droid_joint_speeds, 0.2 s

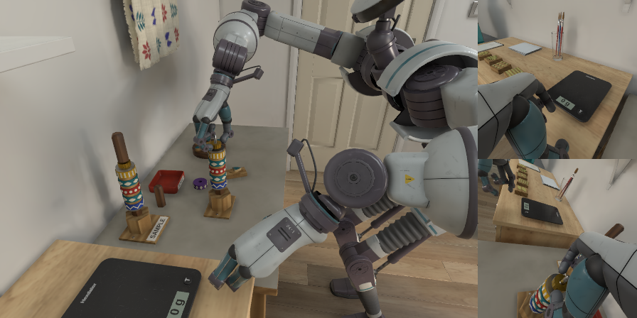R joints 141 24 -101 112 82 -49 46, 624 177 220, -7 4 -100, 62 78 -1, 20, tips 24 29 133, 25 86 135, 9 54 90. L joints 96 113 -71 131 58 -44 97, 544 557 184, 37 -33 -87, -66 -75 1, 36, tips 23 -19 141, 23 -97 143, 8 -54 93. Torso joints 348. Camera 516 907 605, 5 -86 -50, -100 -5 -2

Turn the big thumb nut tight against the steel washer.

[-0.27, 0.02, 0.25, -0.33, 0.99, 0.02, -1.98, 0.83, 0.000, 0.000, 0.000, 0.000, 0.000, 0.000, 0.000, 0.000, 0.000, 0.00, 0.02, 0.00, 0.00, 0.01, 0.02, -0.01, 0.70, 0.000, 0.000, 0.000, 0.000, 0.000, 0.000, 0.000, 0.000, 0.000, -0.002]
